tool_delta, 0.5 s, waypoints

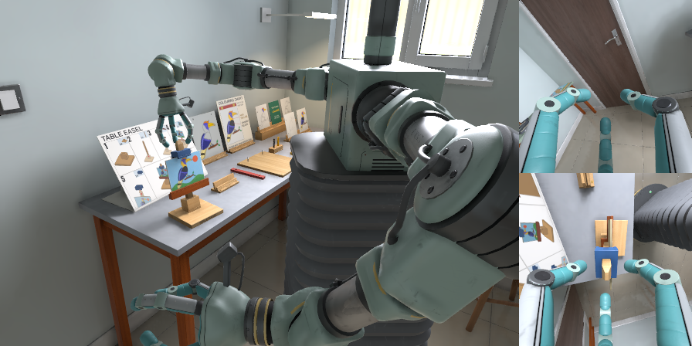R -281 359 1132, 14 98 -13, 32 -17 -93, 63, tips 0 -39 147, 34 20 147, -34 19 147. L -152 385 385, -97 13 21, 21 0 98, 51, tips 0 34 147, 29 -16 146, -29 -17 147. Base. Camera 1405, 1 39 92, 100 -1 0

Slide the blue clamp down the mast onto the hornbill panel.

R506515415500500500501t500500500i501501500m501500501 L500500500500500500499t500500500i499499501m501501500 B500501500
